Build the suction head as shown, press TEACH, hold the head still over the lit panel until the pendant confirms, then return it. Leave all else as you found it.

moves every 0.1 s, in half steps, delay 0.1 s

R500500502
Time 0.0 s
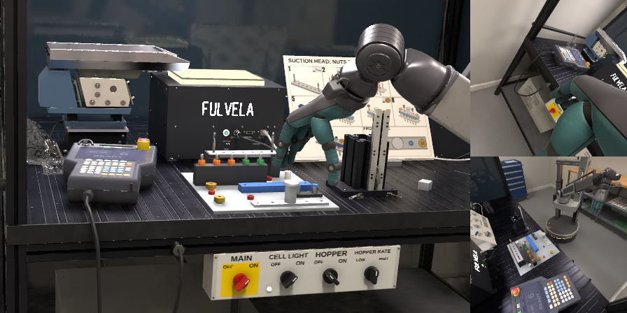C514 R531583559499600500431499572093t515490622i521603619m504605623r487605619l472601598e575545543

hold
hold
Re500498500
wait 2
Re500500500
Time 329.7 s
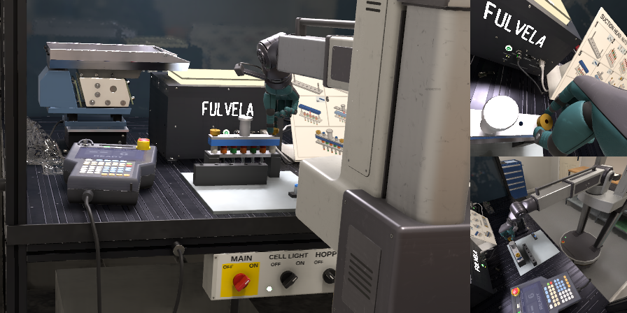C514 R528600726501600500525500597008t518529621i515569623m507535580r492531574l482532564e533548675

Rt485503500i513497500
Rt484506500i514494500
Rt491508500i509493499
Rt501510499i501490498
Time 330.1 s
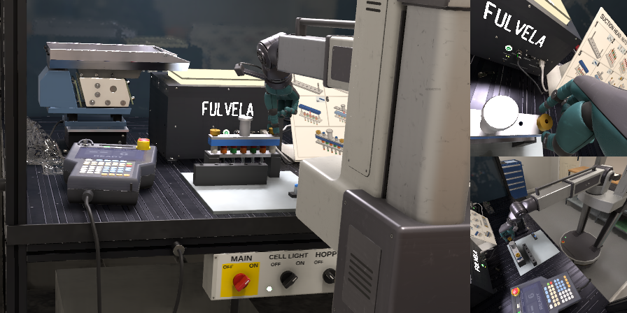C514 R528600726501600500525500597004t502531622i529566623m507535580r492531574l482532564e533548675

Rt508514498i494486497
Rt511515496i493485496
R502502502t512510498i494490497
Rt512510497
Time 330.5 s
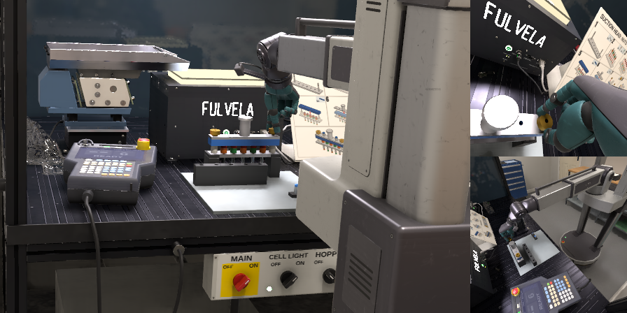C514 R528600726500600500525500597000t503537622i528559622m507535580r492531574l482532564e533548675

Rt513510497i494490497
Rt513512495i494490496
Rt513512495i494489496
Rt512513494i494487496
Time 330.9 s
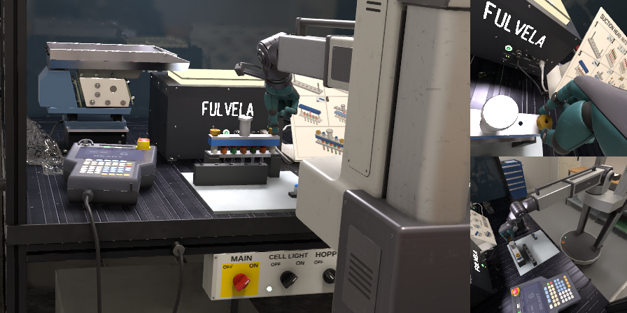C514 R528600726501600500525500597000t508534622i524562623m507535580r492531574l482532564e533548675

Rt511515494i495486496
Ri496485496
Rt507516494
Rt503498499i498502500
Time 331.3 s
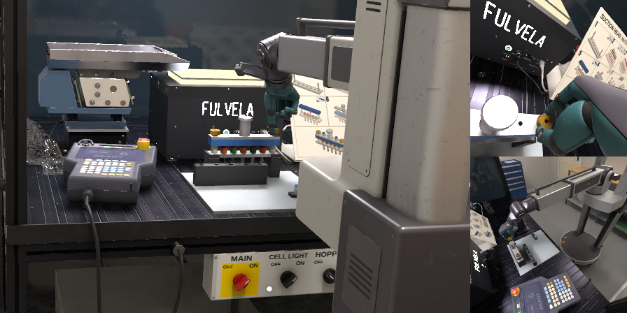C514 R528600726500600500525500597003t516532622i516565623m507535580r492531574l482532564e533548675

R500500500t501495499i499505500
Rt500495500
Rt494497500i504502500
Rt488501500i511499500
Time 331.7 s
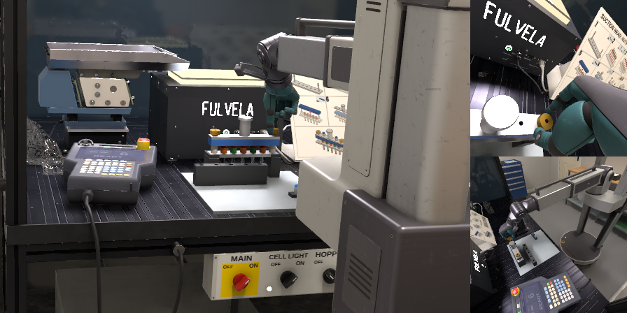C514 R528600726501600500525500597009t518528621i515569623m507535580r492531574l482532564e533548675

Rt484505500i514495500
Rt488508500i512493500
Rt496509499i504491499
Rt506512499i497488498
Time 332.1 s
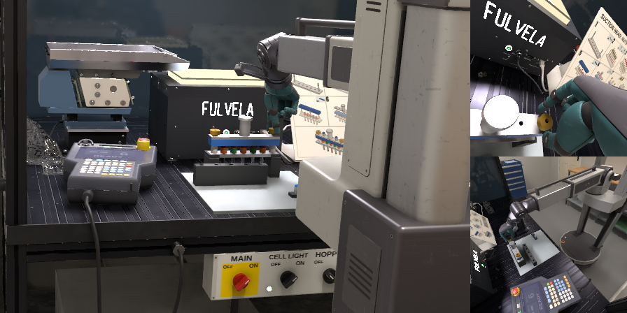C514 R528600726501600500525500597001t501533622i530564623m507535580r492531574l482532564e533548675

Rt511514497i493485496
Rt512510498i494489497
Ri494490497
Rt512510497i494490497
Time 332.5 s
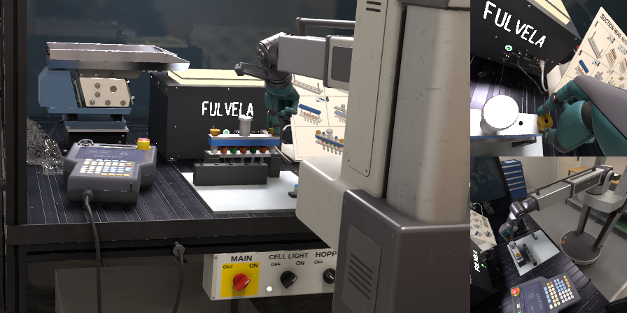C514 R528600726501600500525500597000t504537622i528559622m507535580r492531574l482532564e533548675

Rt512510496i493489496
Rt513511495
Rt513512495i494487496
Rt512514494i495486496
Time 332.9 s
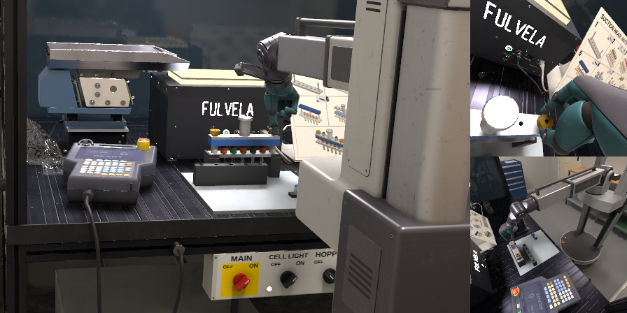C514 R528600726501600500525500597001t508534622i523563623m507535580r492531574l482532564e533548675

Rt511515494i495485496
Rt510515494i498484496
Rt504499500i498500500
Rt502496499i499503500
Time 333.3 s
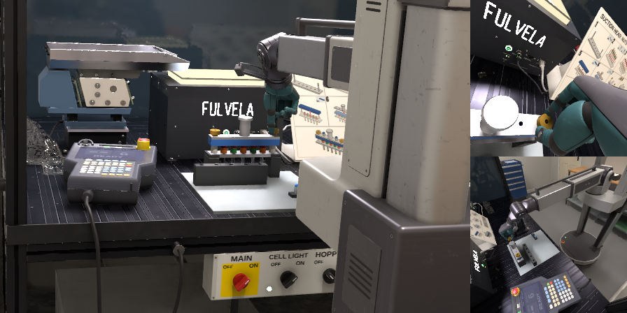C514 R528600726501600500525500597003t517532622i515566623m507535580r492531574l482532564e533548675

Rt501495499i499504500
Rt497496500i502503500
Rt491499500i509500500
Rt485504500i514497499
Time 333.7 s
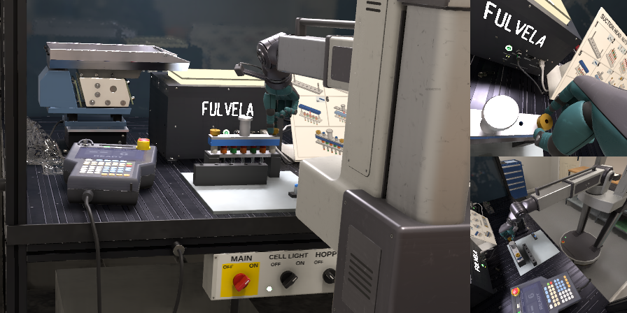C514 R528600726500600500525500597010t516527622i516569623m507535580r492531574l482532564e533548675

Rt485507500i513494500
Rt492508500i507493500
Rt502511499i499489499
Rt510514498i494485497
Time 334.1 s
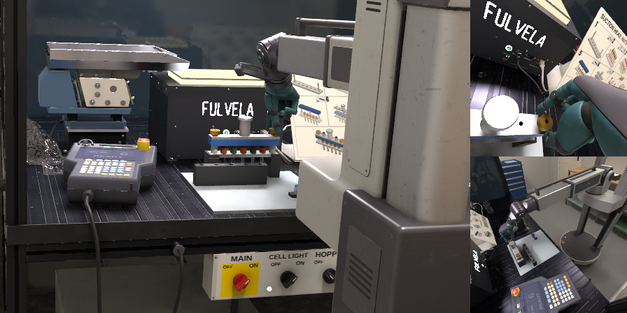C514 R528600726501600500525500597000t501534622i531563623m507535580r492531574l482532564e533548675

Rt511514497i493486496
Rt512510498i494490497
Rt512510497
Rt513511496i494490497
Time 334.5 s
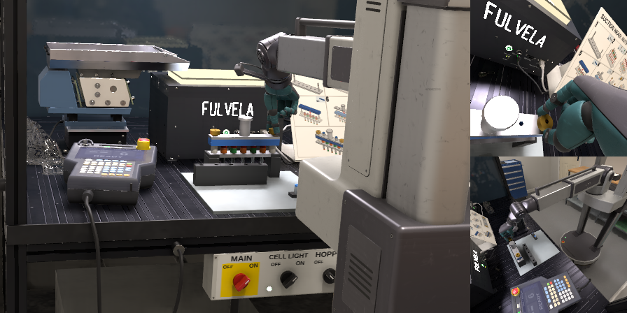C514 R528600726501600500525500597000t504536622i527560622m507535580r492531574l482532564e533548675

Rt513511495i494489496
Rt512513495i493488496
Rt512514494i494487496
Ri495486496
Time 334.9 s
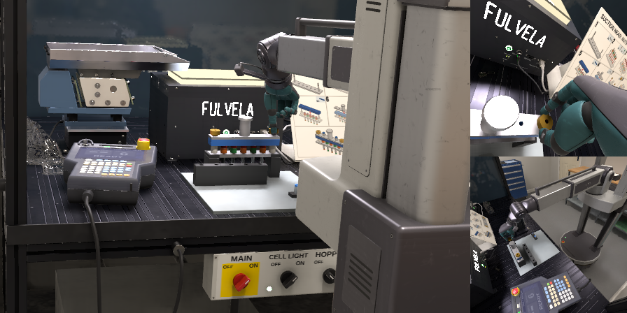C514 R528600726500600500525500597002t511532622i522564623m507535580r492531574l482532564e533548675

Rt508516493
Rt506516494
Rt501497499i498502500
R502500500t500494500i499505500
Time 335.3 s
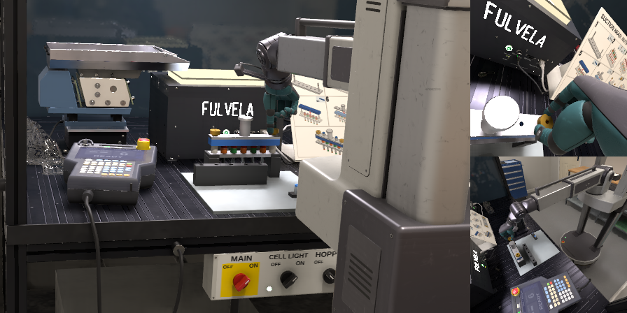C514 R528600726501600500525500597002t519533622i516565623m507535580r492531574l482532564e533548675

Rt497494500
Rt492497500i506502500
Rt486502500i512498500
Rt484506500i514494500
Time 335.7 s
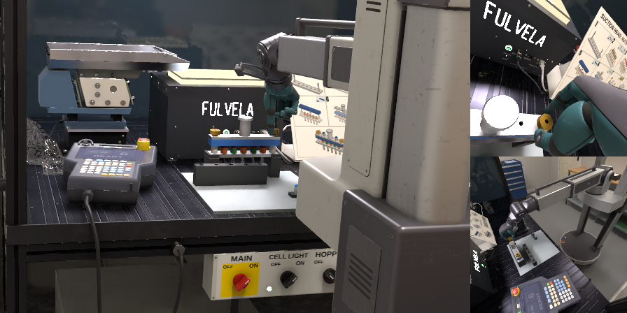C514 R528600726501600500525500597010t514527622i519569623m507535580r492531574l482532564e533548675

Rt489508500i510493500
Rt499510499i502491499
Rt507513498i495487497
Rt511515497i492485496
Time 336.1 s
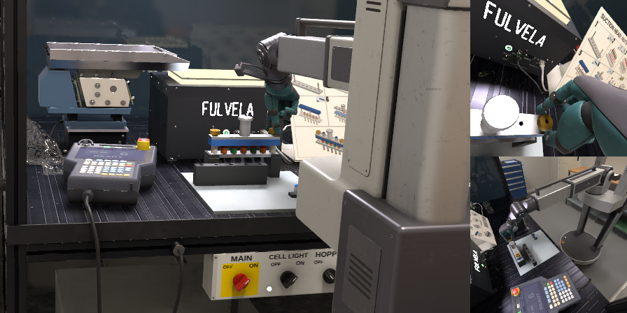C514 R528600726501600500525500597000t502535622i530560622m507535580r492531574l482532564e533548675

Rt512510498i494490497
hold
Rt512510496i495490497
Rt511511495i494490496
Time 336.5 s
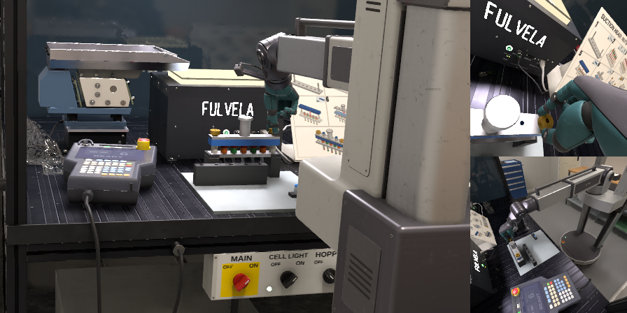C514 R528600726501600500525500597000t506535623i527560622m507535580r492531574l482532564e533548675

Rt512512494i494489496
Ri494488496
Rt509514494i495487496
R504500501t508515494i496486496
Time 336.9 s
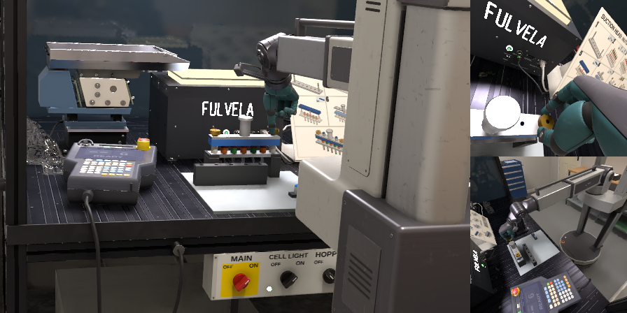C514 R528601726500600500525500597001t514533622i521563623m507535580r492531574l482532564e533548675

hold
Rt500498500i497502500
Rt499495500i499505500
Rt498494500i499505500
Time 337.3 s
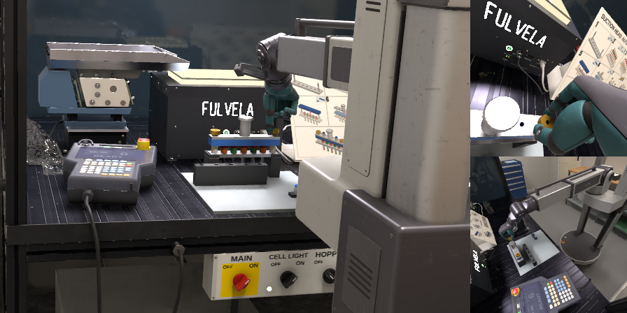C514 R528601727500600500525500597003t520532622i515566623m507535580r492531574l482532564e533548675

Rt494496500i503503500
Rt488500500i509500500
Rt484504500i514496500
Rt486507500i513494500
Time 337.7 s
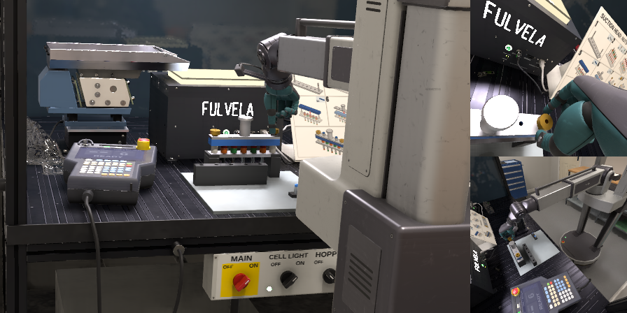C514 R528601726501600500525500597009t511528622i521569623m507535580r492531574l482532564e533548675

Rt495509499i506492499
Rt504512498i498488498
Rt510514497i493485496
Rt512510498
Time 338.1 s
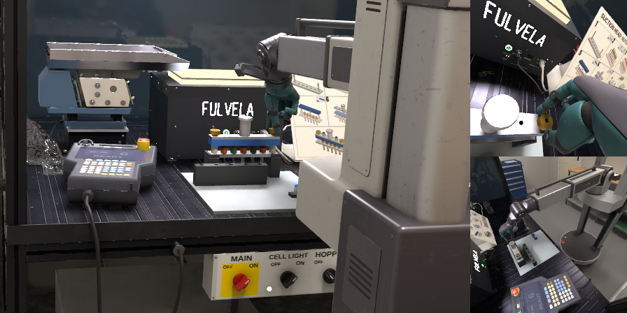C514 R528601726501600500525500597000t503536621i529559622m507535580r492531574l482532564e533548675

Rt512510498i494490497
Rt512510497i494490497
Rt512511496i493490497
Rt512511495
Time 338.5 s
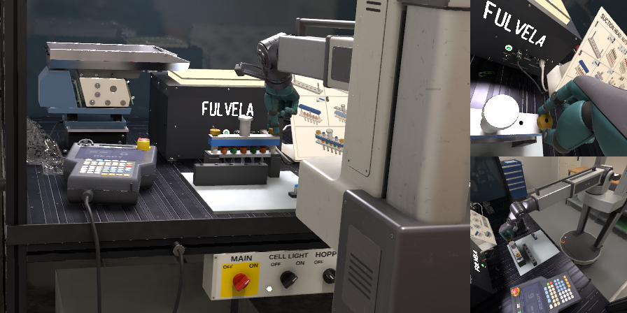C514 R528600726501600500525500597000t506535622i527561622m507535580r492531574l482532564e533548675

Rt512512495i494488496
Rt512514494i495486496
Ri495485496
Rt509515494
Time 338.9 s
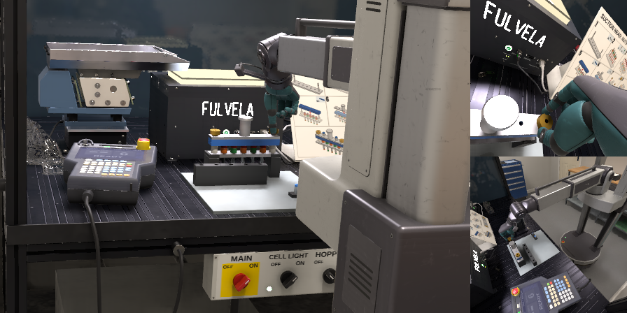C514 R528600726500600500525500597002t513533622i519565623m507535580r492531574l482532564e533548675

Rt503499500i497500500
Rt502497499i499503500
Rt501496499i499505500
Rt498497500i501504500
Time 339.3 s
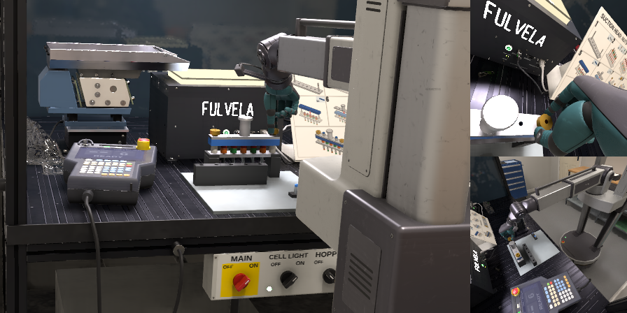C514 R528601726500600500525500597006t518530622i515567623m507535580r492531574l482532564e533548675

Rt492499500i507502500
Rt486503500i513497500
Rt485506500i514494500
Rt491508500i509493499
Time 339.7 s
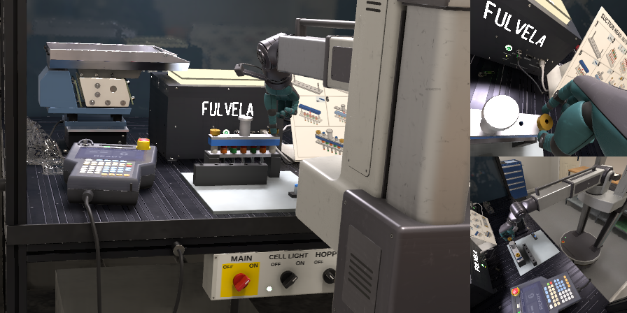C514 R528601726501600500525500597007t507529622i525568623m507535580r492531574l482532564e533548675

Rt500510499i501490498
Rt508514498i494486497
Rt511514497i493485496
Rt512510498i494490497
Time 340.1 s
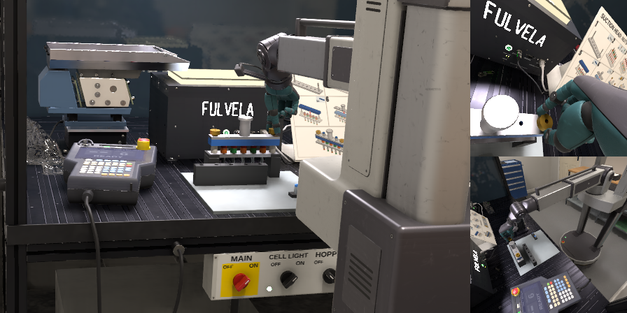C514 R528601726501600500525500597000t503536622i528559622m507535580r492531574l482532564e533548675

Rt512510497
Rt512510496i494490497
Rt513511495i494489496
Rt513512495i494489496
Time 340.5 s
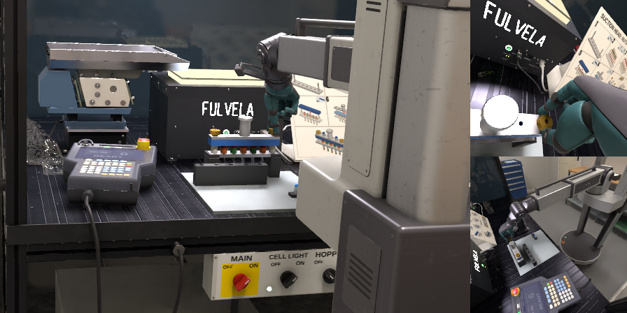C514 R528600726501600500525500597000t506535622i526561623m507535580r492531574l482532564e533548675

Rt513513495i494488496
Rt512514494i495486496
Rt511515494
Ri499484496
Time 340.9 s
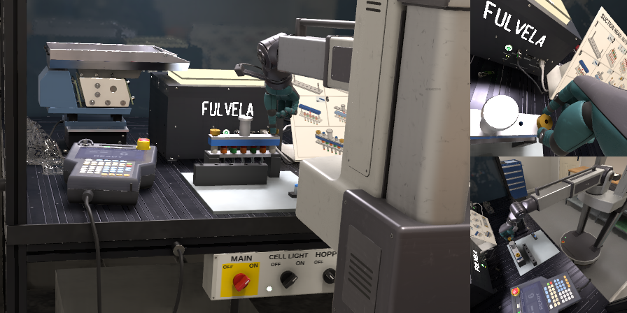C514 R528601726500600500525500597003t514532622i518565623m507535580r492531574l482532564e533548675

Rt503499499i498501500
Rt502495500i499504500
Rt500495500i499504500
Rt494497500i504502500
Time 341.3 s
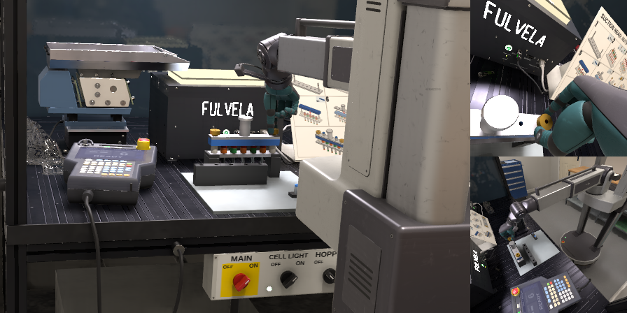C514 R528601726500600500525500597007t518529622i515568623m507535580r492531574l482532564e533548675

Rt488501500i511499500
Rt485505500i515495500
Rt488508500i512493500
Rt496509499i504491499
